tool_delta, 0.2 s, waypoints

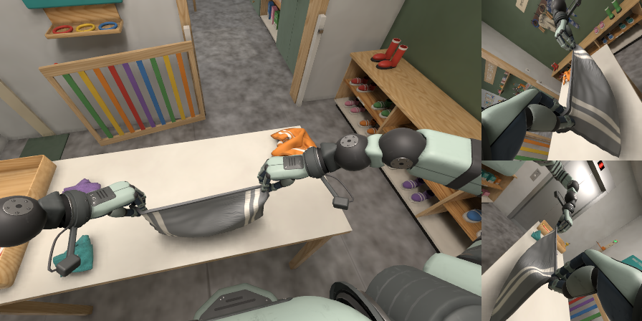R 60 452 249, -35 94 3, -94 -35 6, 0, tips 14 30 105, 18 42 106, 2 39 105, -10 38 102. L -227 455 194, 11 98 14, -69 18 -70, 0, tips 16 -33 106, 19 -46 107, 5 -42 106, -10 -38 102. Base. Head -12 54. Camera 691, 0 81 59, 100 0 0

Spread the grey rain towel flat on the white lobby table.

R500500500500500500501t503533483i498480490m502492495 L500500500500500500501t502464482i496522490m498510494r500500500 B500500500
